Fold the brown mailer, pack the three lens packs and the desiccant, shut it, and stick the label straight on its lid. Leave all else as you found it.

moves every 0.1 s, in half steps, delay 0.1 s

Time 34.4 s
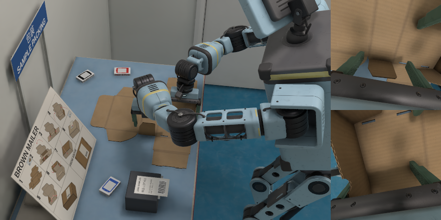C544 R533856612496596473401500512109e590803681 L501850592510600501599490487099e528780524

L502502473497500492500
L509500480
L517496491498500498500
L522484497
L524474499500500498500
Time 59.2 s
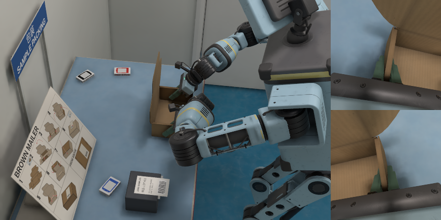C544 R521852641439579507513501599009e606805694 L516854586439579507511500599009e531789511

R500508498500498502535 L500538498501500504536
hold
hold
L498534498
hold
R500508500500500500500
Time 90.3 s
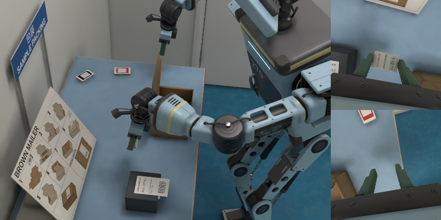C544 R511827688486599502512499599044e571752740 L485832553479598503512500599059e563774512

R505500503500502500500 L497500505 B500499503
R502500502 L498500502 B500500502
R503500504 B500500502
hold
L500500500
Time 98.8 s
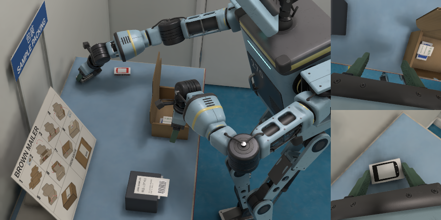C544 R425856675460585535566500576073e520790672 L524828563483598502512500599076e574778496

R500424500e499472547
R502424500
R502424500
R500428500
R500456500
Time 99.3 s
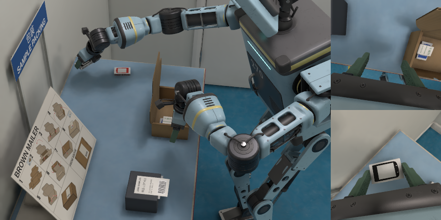C544 R425835675460585535565500576073e520784682 L524828563483598502512500599076e573778496

R500486500
hold
hold
R527500508496492499500
R555498516493484497500
R570498524492480497500
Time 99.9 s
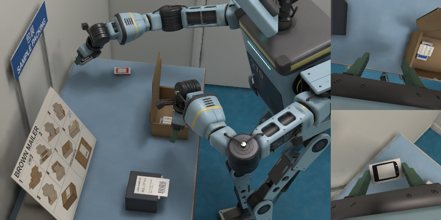C544 R427832675459585533564501577073e521782687 L524828562483598503512499599076e573778496

R584498524487476496500e561492614
R597498526487472494500
R603496526489472494500
R604498523489472492500
R606498517490474489500
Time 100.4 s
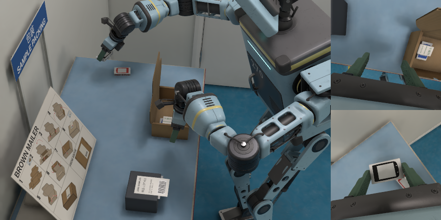C544 R450830682456588515545507589073e539780717 L524828563483598503512500599076e573778496

R605498513494476487500
R606500507500480484500
R607500501501482482500
R609502498503482479500
R609502498503482479500
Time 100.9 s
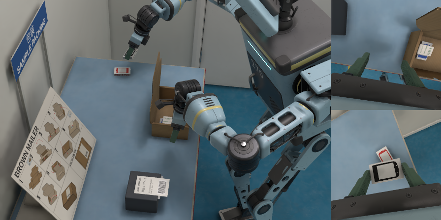C544 R478830685465593504526506596073e556767733 L524828563483598503512500599076e573778496

R609502498503482479500
R603500497503484481500
R564500499502490488500
R524500501
hold
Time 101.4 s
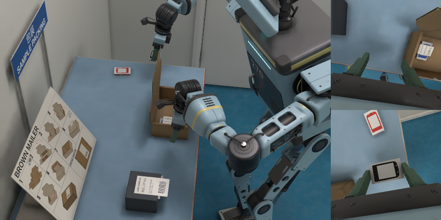C544 R503830684478598503512500599073e565756738 L524828563483598502512500599076e573778496

hold
hold
R497500496500498500500 L500500498 B500500499
R493500493 L499500494500498500500 B499500497
R488500490500498500500 L499500490 B498501494
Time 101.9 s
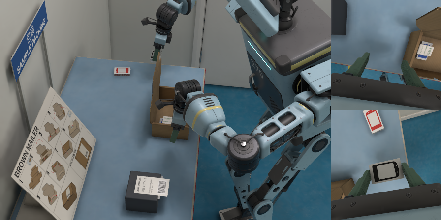C544 R503830684479598503512500599073e565756738 L524828563483598502512500599076e573778496

R486500486500496500500 L503500490500496500500 B498501492
R483500482500496500500 L502500486500496500500 B498502490
R479500479500496500500 L499500482500496500500 B497502488
R476500475500494500500 L499500480500494500500 B496502486
R474498471500492502500 L503500477500492500500e508492485 B496502484
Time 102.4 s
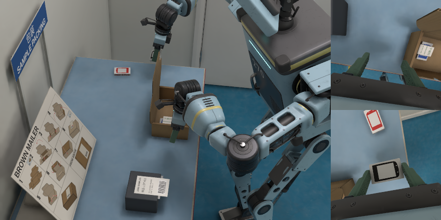C544 R503830684480598503512500599073e567762738 L523828562483598502512500599076e573778495

R472500472500492502500 L503500475500492500500 B495503482
R469500468500492500500e465526479 L500500472500492500500 B495503481
R466500462500492500500e462530475 L500498472500492500500 B495503479
R464500461500492500500e460534471 L502500469500492500500 B494503478
R464502463500492500500 L502500469500492500500 B494503478
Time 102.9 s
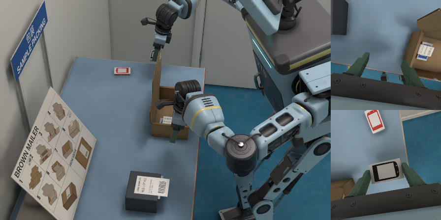C544 R503830684479598502511500599073e570770737 L523828562483599502511500599076e571777494

R462500461500490502500 L504502469500490500500 B494503477
R460498459500490502500 L501498467500490500500 B494503476
R462500459500490500500 L501500465500492500500 B494504476
R462500459500492500500 L501500467500492500500 B494504477
R462500459500492500500 L501500467500490500500 B494503477
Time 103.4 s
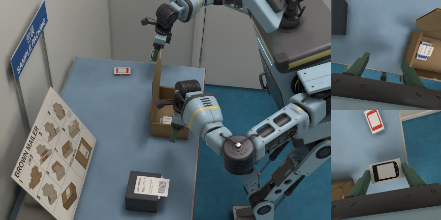C544 R503830684479598502511500599073e574778733 L524828562483599502512500599076e569777493

R462500461500490500500 L499500468500490500500 B494503477
R465500465500490500500 L500500470500490500500 B494503478
R465500465500492502500 L502500471500492500500 B495503479
R467500464500492502500 L502500471500492500500 B495503480
R469500468500492500500 L500500474500492500500 B495503481
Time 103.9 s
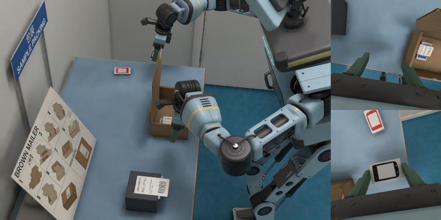C544 R503830684479598502512500599073e577784728 L524828562483598502512500599076e567777492

R474500471500494500500 L501500478500494500500 B495503483
R476500475500494500500 L501500480500494500500 B496502485
R478500477500494500500e477496481 L501500482 B497502487
R481500482 L500500486498496500500 B497502489
R484498486500498500500 L498500488500496500500 B498501491
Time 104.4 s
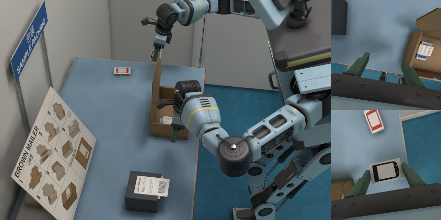C544 R503830684479598502511500599073e580785724 L524828562483598503512500599076e565777491

R488500490500498500500 L501502490 B498501493
R493500493 L501500494500498500500 B499501495
R497500496500498500500
R498500498
hold
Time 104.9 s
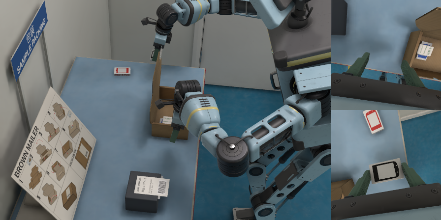C544 R503830684479598502512500599073e581785723 L524828562483598502512500599076e565777491

R500500500
L500500500
hold
hold
R537500476501500504500
R574500453501500508500
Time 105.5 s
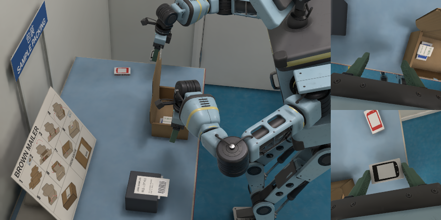C544 R504830683479598502512500599073e580785723 L523828562483598502512500599076e565777491

R591500444501500508500
R589500445499500508500
R576502439499500508500
R561502433501500508500
R539502424501500508500
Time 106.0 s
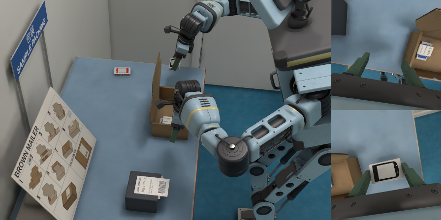C544 R526830668470595503512500599073e588788728 L524828563483598502512500599076e565777491

R518502417501500510500e461522457
R499502409501500510500
R484500403502498512500
R475502398502498512500
R473502399502500512500
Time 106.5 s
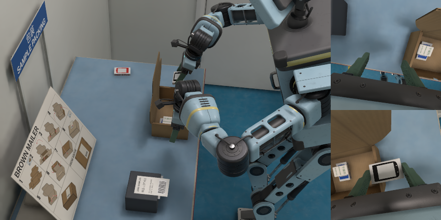C544 R527830644461592505511500599073e577795714 L523828562483598502512500599076e565777491

R473502399500500512500e451514410
R473502399500500512500e457508409
R473502399502500512500e462506406
R474504401502500512500e470502407
R477516412499498510500
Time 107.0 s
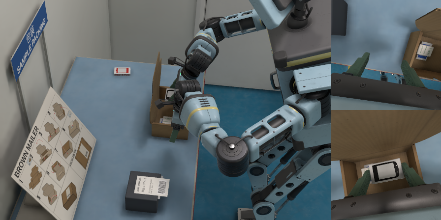C544 R520831616452588506512499599073e564799689 L523828562483598502512500599076e565777491

R480530428499498510500
R490562459
R498582488
R500572502e515524504
R501546504
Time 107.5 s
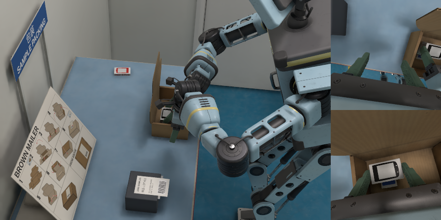C544 R516845603448585506512500599073e564804675 L524828562483598502512500599076e565777491

R500520502
hold
hold
R500500500500500500515
hold
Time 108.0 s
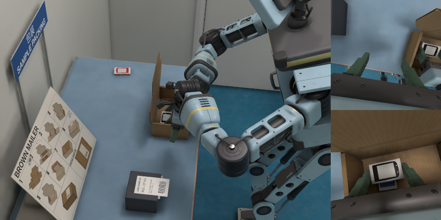C544 R516849603447585506512500599074e565806675 L523828562483598502512500599076e565777491

R500498500
R500488500
R500450500
R501416504
R505418523499500496500
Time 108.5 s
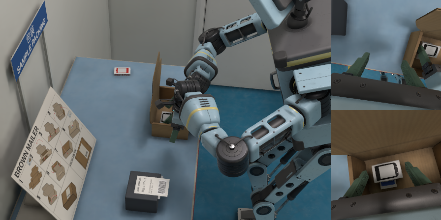C544 R516842604447585506512500599088e564804675 L523828562483598502512500599076e565777491

R513440549499500492500e492474544
R521468578500500488500e506482570
R526490597500502486500e523492588
R530500607498502484500e536496598
R530500607498500484500e541492599
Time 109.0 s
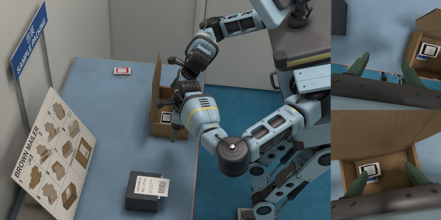C544 R521831622455589505512500599088e565799690 L523828562483598502512500599076e565777491

R530498607500500484500e546486596
R530498607500500484500e552480592
R530498607498500484500e557476589
R525502605498500486500e561472584
R510500598500500488500
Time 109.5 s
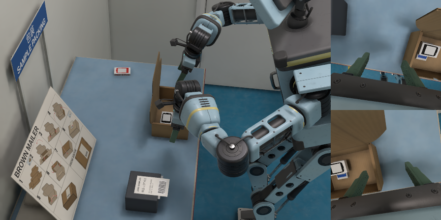C544 R530830651468595503511501599088e579795716 L524828562483598502512500599076e565777491

R490500588501500490500
R466502574501498494500
R440504563
R419504552502496502500
R403504544503494506500
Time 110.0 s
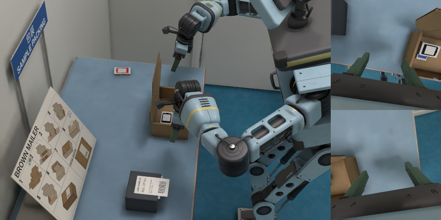C544 R521831672474596503510499600088e588788728 L524828562483598502512500599076e565777491

R397504541503494508500
R395506539503494508500
R394508534503494508500e459494466
R395512527501494508500e456492460
R394514519499492508500
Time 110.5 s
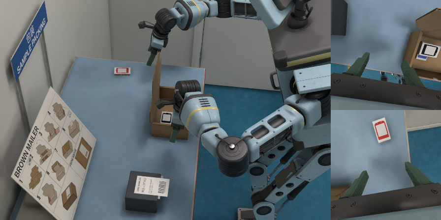C544 R494833683469595503504498600088e580787721 L524828562483598502512500599076e565777491

R395518511499492510500
R402520504499492510500
R407518501499492510500
R433512500499494508500
R469506498
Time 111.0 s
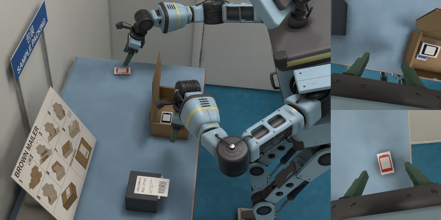C544 R468838686462592499496500600088e566786705 L523828562483598502512500599076e565777491

hold
hold
hold
R500500498
hold
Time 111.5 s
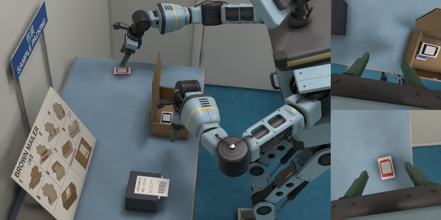C544 R466839686461592499496500600088e564786701 L524828562483598502512500599076e565777491

R500500498
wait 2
R500504498
R499532496
R497560496
R498568498
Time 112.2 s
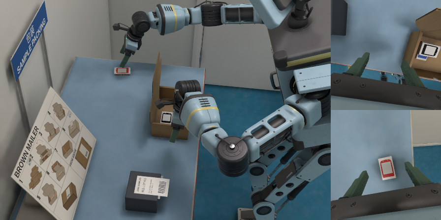C544 R466841685461592499496500600088e564787700 L524828562483598502512500599076e565776491

R498556498
R500546500
R500538500
R500522500
R500508500
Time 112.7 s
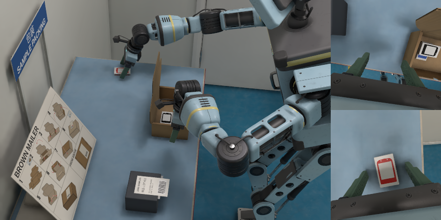C544 R466856685461592499496500600088e563792694 L524828562483598502512500599076e565777491

hold
hold
R500500500500500500460
R500500500500500500460
R500500500500500500461
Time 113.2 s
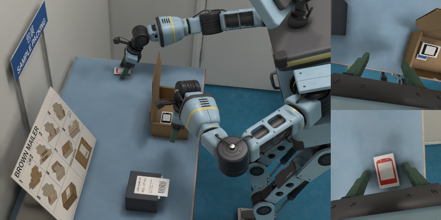C544 R466857685461592498496500600074e563792694 L523828562483598502512500599076e565777491

hold
hold
hold
R500484500
R500452500500500500496
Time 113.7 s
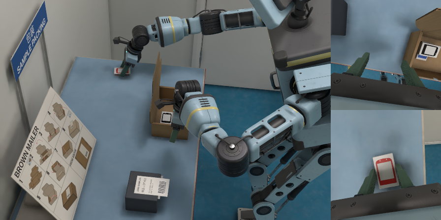C544 R466857685461592498496500600045e563792694 L523828562483598502512500599076e565777491

R500428500e500470530
R500422500e498466529
R500424500
R500426500
R500440500
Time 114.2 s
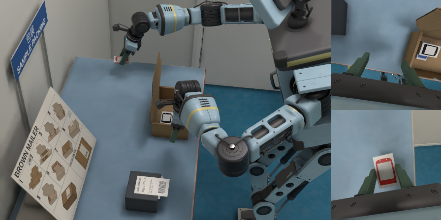C544 R466838685461592498496500600045e563786700 L524828562483598502512500599076e565777491

R500472500
hold
hold
hold
hold
R544498498499506496500
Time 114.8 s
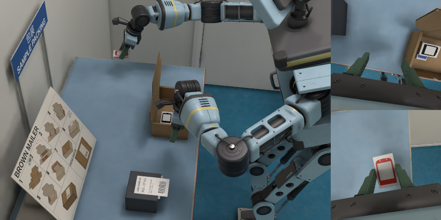C544 R466832685461592498496500600045e563783702 L523828562483598502512500599076e565777491

R589498497499512492500
R611496498501514490500
R615494496498514488500e556506567
R613496488498514488500e553500561
R612498480499512490500
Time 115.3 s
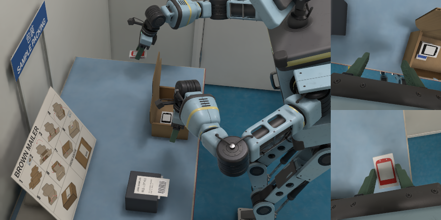C544 R487831684466594502506500600045e575786717 L524828563483598502512500599076e565777491

R611502470
R608498462499504496500
R605500455
R602500449
R586502441
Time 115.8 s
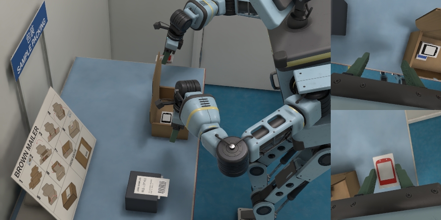C544 R516830675470595503512500599045e587788727 L524828562483598502512500599076e565777491

R567502432500500500500
R539504420500500502500e469520466
R511504411501500506500
R488502401501500508500
R473504395501498508500
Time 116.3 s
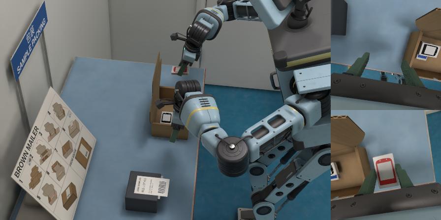C544 R530830656468595504512500599045e583793721 L524828562483598502512500599076e565777491

R466504392501498508500
R465504394499500508500e446512405
R472526415499500506500
R482554446501500504500
R494584475
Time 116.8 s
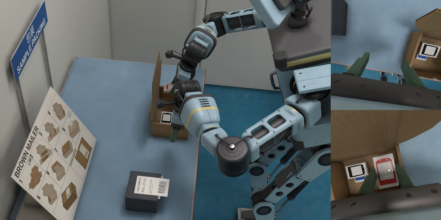C544 R522833628463593505512500599045e568799697 L523828562483598502512500599076e565776491

R499598492498500502500
R500586500e521528503
R500558502
R500528502
R502510502
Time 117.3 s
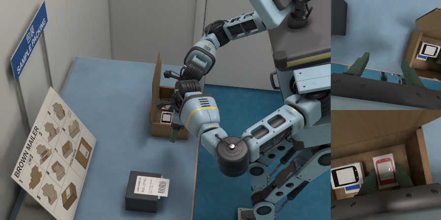C544 R521854625461592505512500599045e572806694 L524828563483598502512500599076e565777491

hold
hold
hold
R500500500
hold
R500500502
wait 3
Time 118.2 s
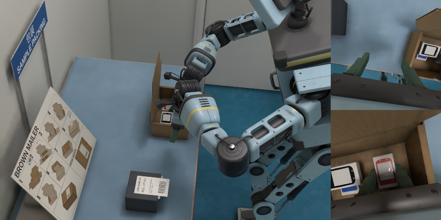C544 R521855625461592505512500599045e572807694 L524828562483598502512500599076e565777491

R500500500500500500517 L492500503508518511460
R500498500 L483500507515536522460
R500494500 L480502505516542526460
R500482500 L481502507516544526460
R500448500 L481502509518544524462
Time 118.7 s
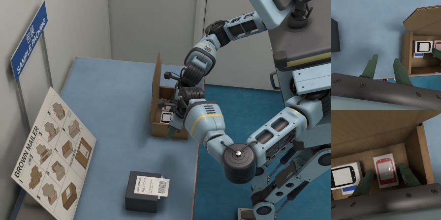C544 R521854625461592505512500599062e572807694 L520828564471594518537494593030e569778486

R500414500 L481500507518542526500
R500400500500496500500 L481500507518542526500
R501410504500490500500e479458511 L481502507518544526500
R504442512500472502500 L481502507518544526500
R507476521498454502500 L481502507518542526500
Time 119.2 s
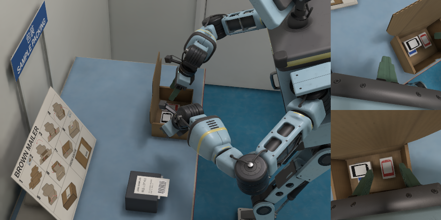C544 R521832626460592502506501600062e568799696 L515829566464581547572492569000e578780478

R510494527496444503500 L481502509516542524500
R510496525496442503500 L481500507516540524500
R512498525496442503500 L488500504510526517500e502502498
R512498525496442503500
R510496525497442505500
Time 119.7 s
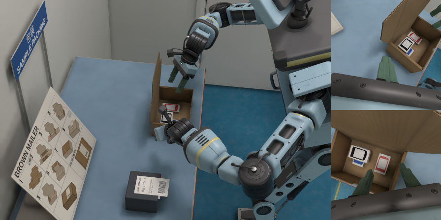C544 R524831632463590479455502589062e575794712 L511829567468567567590500543000e581782475

R510494527497442505500
R510496527496442503500
R510496525496440503500
R510496525497440505500e520476527
R508498525497442505500e515478520
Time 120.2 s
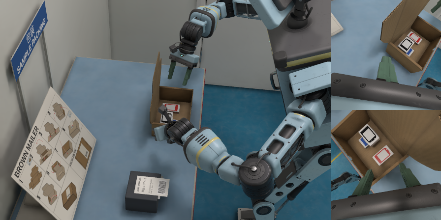C544 R527829639477588459415502552062e584788724 L511829568468567567590500543000e581782475

R510498527496442503500
R510498525496444503500
R506498513498464502500
R503498504
hold
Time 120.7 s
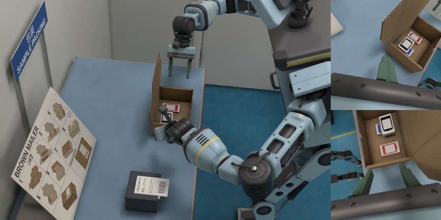C544 R529829645495586450401500512062e586785728 L511829568468567567590500543000e581782475

hold
R500532484500500500528 L468506501513500506500
R499562468 L434514502524500511500
R500562474500500500500 L424518505524500513500
R499538490 L432512518520500511500
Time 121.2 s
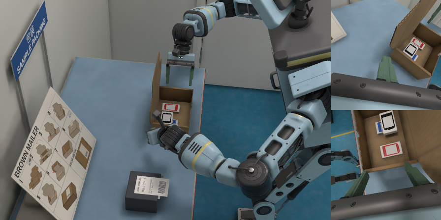C544 R529837640495587450401501511090e585788725 L502831568466558574591499542000e580786478

R500528500 L448506548513500506500
R502534502 L465502568
R502536502 L500500555
L536502525e506486483
L554502508
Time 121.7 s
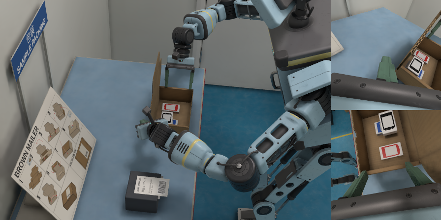C544 R528839640494585448401500512090e585790724 L496832580464550578591500542000e574794489

L556500510
L557500516
R502536502 L553500521
L543498530
L535498544
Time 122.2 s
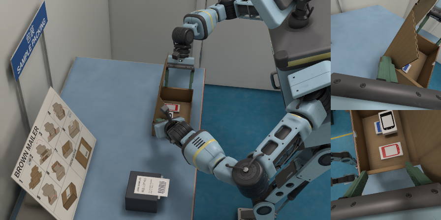C544 R528839640494585448401500511090e585790724 L511832583463550578590500543000e578791482

L520498556
L505500562
L486500557
L470502547
L462500534
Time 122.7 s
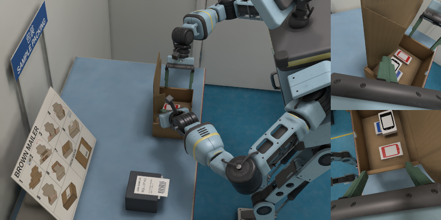C544 R528839640494585448401500510090e585790724 L513832596463550578590500543000e575794488

L466500515e477490520
L496500488
L531500465
L547500451494506499500
R503530506 L546502453485516496500
